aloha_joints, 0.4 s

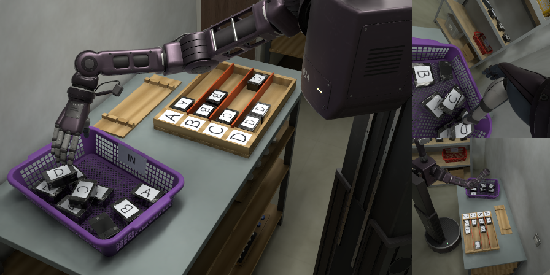R joints 43 32 -25 60 70 -71 -69, 591 -236 202, 14 -5 -99, 42 91 2, 81, tips 13 -15 101, 18 94 101, 4 95 103, -11 95 99, -24 92 83. Torso joints 887. Base. Camera 516 708 924, -20 -77 -61, -97 25 1
[0.749, 0.550, -0.431, 1.050, 1.226, -1.241, -1.201, 1.00, 0.013, -0.015, 0.101, 0.018, 0.094, 0.101, 0.004, 0.095, 0.103, -0.011, 0.095, 0.099, -0.024, 0.092, 0.083, 0.887, 0.000, 0.000, 0.000]

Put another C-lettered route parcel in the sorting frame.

[0.747, 0.546, -0.430, 1.040, 1.225, -1.235, -1.211, 1.00, 0.013, -0.015, 0.101, 0.018, 0.095, 0.101, 0.004, 0.095, 0.103, -0.011, 0.095, 0.100, -0.024, 0.093, 0.083, 0.843, 0.000, 0.000, 0.000]
